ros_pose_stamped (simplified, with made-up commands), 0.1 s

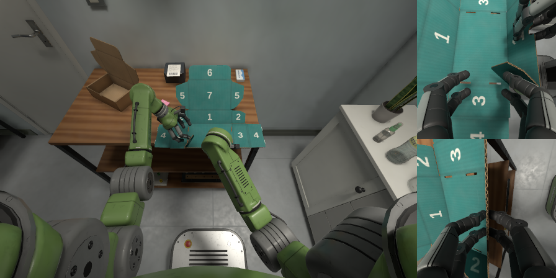R 490 -25 839, 47 0 -88, -88 -1 -47, 0, tips 18 -5 146, 18 7 146, -18 7 145, -18 -5 146. L 567 108 856, 1 -50 -87, -100 -1 0, 59, tips 18 36 146, 18 -38 147, -18 -38 147, -18 38 147. Base. Head 0 56. Camera 104 0 1487, 56 0 -83, 0 -100 0
right_pose: {position: {x: 0.4899, y: -0.0247, z: 0.8389}, orientation: {x: -0.689, y: 0.684, z: -0.171, w: 0.169}}
right_gripper: {position: 0.0000}
right_thumb: {thumb_x: 0.0185, thumb_y: -0.0051, thumb_z: 0.1456}
right_index: {index_x: 0.0184, index_y: 0.0071, index_z: 0.1463}
right_middle: {middle_x: -0.0184, middle_y: 0.0071, middle_z: 0.1453}
right_ring: {ring_x: -0.0184, ring_y: -0.0052, ring_z: 0.1460}
left_pose: {position: {x: 0.5665, y: 0.1078, z: 0.8560}, orientation: {x: 0.687, y: -0.679, z: 0.184, w: 0.181}}
left_gripper: {position: 0.0585}
left_thumb: {thumb_x: 0.0182, thumb_y: 0.0362, thumb_z: 0.1459}
left_index: {index_x: 0.0184, index_y: -0.0383, index_z: 0.1467}
left_middle: {middle_x: -0.0184, middle_y: -0.0379, middle_z: 0.1468}
left_ring: {ring_x: -0.0184, ring_y: 0.0375, ring_z: 0.1468}
base: {forward: 0.0000, left: 0.0000, turn_left: 0.000}
head: {pan: 0.002, tilt: 0.980}

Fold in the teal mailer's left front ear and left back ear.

right_pose: {position: {x: 0.4899, y: -0.0247, z: 0.8392}, orientation: {x: -0.690, y: 0.683, z: -0.170, w: 0.170}}
right_thumb: {thumb_x: 0.0184, thumb_y: 0.0202, thumb_z: 0.1294}
right_index: {index_x: 0.0184, index_y: -0.0312, index_z: 0.1196}
right_middle: {middle_x: -0.0184, middle_y: -0.0278, middle_z: 0.1211}
right_ring: {ring_x: -0.0184, ring_y: 0.0323, ring_z: 0.1186}
left_pose: {position: {x: 0.5926, y: 0.1387, z: 0.8434}, orientation: {x: 0.684, y: -0.682, z: 0.195, w: 0.170}}
left_gripper: {position: 0.0583}
left_thumb: {thumb_x: 0.0182, thumb_y: 0.0372, thumb_z: 0.1469}
left_middle: {middle_x: -0.0184, middle_y: -0.0378, middle_z: 0.1462}
base: {forward: 0.0001, left: 0.0000, turn_left: 0.000}
head: {pan: 0.003, tilt: 0.980}
